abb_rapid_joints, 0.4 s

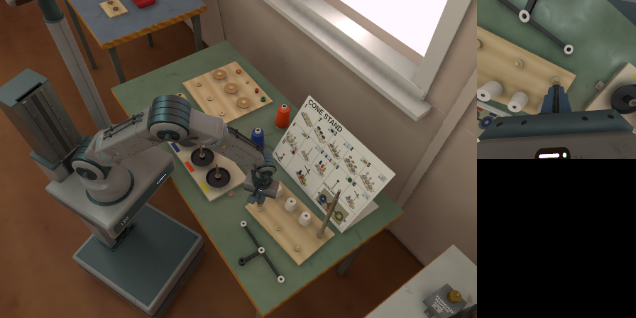R joints -18 43 15 101 -16 38 -60, 518 256 83, 0 1 -100, -98 -21 0, 8. Torso joints 496. Base. Camera 787 -326 1236, -30 49 -82, 85 52 0
MoveAbsJ [-17.8,43.1,15.2,100.9,-16.2,38.0,-60.4], vmax, fine, tool0;
g_MoveTo 7.6;
Set_torso [496.1];
Set_base [0.0,0.0,0.0];

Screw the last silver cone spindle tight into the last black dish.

MoveAbsJ [-21.0,37.8,19.9,107.5,-19.1,37.8,-65.5], vmax, fine, tool0;
g_MoveTo 0.2;
Set_base [0.1,0.0,0.0];
